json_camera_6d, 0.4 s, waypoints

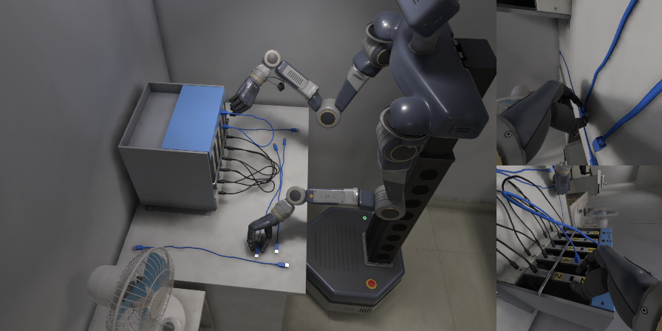R -59 -210 1452, -71 44 55, -6 74 -67, 8, tips 15 30 125, 16 63 125, 7 43 74, -10 40 66, -21 40 59. L 33 294 1344, -12 99 6, 99 13 -11, 10, tips 14 -29 125, 15 -65 125, 7 -43 74, -10 -41 66, -21 -39 59. Base. Camera 1234, -2 -64 -77
{"right": {"position": [-0.059, -0.210, 1.452], "rotation": [0.697, 0.516, 0.499, -0.063, 0.736, -0.674], "gripper": 0.008, "thumb": [0.015, 0.030, 0.125], "index": [0.016, 0.063, 0.125], "middle": [0.007, 0.043, 0.074], "ring": [-0.010, 0.040, 0.066], "little": [-0.021, 0.040, 0.059]}, "left": {"position": [0.033, 0.294, 1.344], "rotation": [0.120, -0.049, 0.992, 0.986, 0.127, -0.113], "gripper": 0.010, "thumb": [0.014, -0.029, 0.125], "index": [0.015, -0.065, 0.125], "middle": [0.007, -0.043, 0.074], "ring": [-0.010, -0.041, 0.066], "little": [-0.021, -0.039, 0.059]}, "base": [0.000, 0.000, 0.000]}

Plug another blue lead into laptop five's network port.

{"right": {"position": [-0.059, -0.210, 1.452], "rotation": [0.701, 0.511, 0.497, -0.061, 0.737, -0.673], "gripper": 0.007, "thumb": [0.015, 0.030, 0.125], "index": [0.015, 0.063, 0.125], "middle": [0.007, 0.043, 0.074], "ring": [-0.010, 0.040, 0.066], "little": [-0.021, 0.040, 0.059]}, "left": {"position": [0.033, 0.296, 1.347], "rotation": [0.119, -0.053, 0.991, 0.986, 0.126, -0.112], "gripper": 0.006, "thumb": [0.015, -0.034, 0.125], "index": [0.015, -0.062, 0.125], "middle": [0.006, -0.043, 0.074], "ring": [-0.010, -0.041, 0.065], "little": [-0.021, -0.039, 0.059]}, "base": [0.001, 0.000, 0.000]}
